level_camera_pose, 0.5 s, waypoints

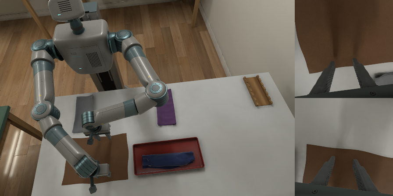R -291 1033 145, 1 100 1, -100 1 -9, 52. L -310 1033 348, 1 100 0, -100 1 -9, 52. Base. Camera 1934, -5 86 51, 100 6 0
R427758286501600501400501491052 L422758337501600500400501491052 B500500500

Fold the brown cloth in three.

R429765285500600500400500491052 L424765336500600500400500491052
